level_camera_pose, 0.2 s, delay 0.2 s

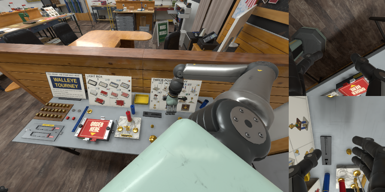R 181 600 402, -1 100 -4, 1 -4 -100, 60, tips 0 -40 145, 23 38 146, 0 38 146, -23 38 146. L -559 558 -62, 0 100 0, -66 0 75, 56, tips 0 37 145, 23 -95 136, 0 -36 147, -23 -95 136. Base. Camera 782, 0 75 66, 100 0 0
R545650351499600496501496400060t500500500i500500500m500500500r500500500 L360640234500600500434500575056t500500500i500500500m500500500r500500500 B500500500

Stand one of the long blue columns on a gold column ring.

R575651355499600497473497404060i500501500r500501500 Li500496496m500501500r500496496
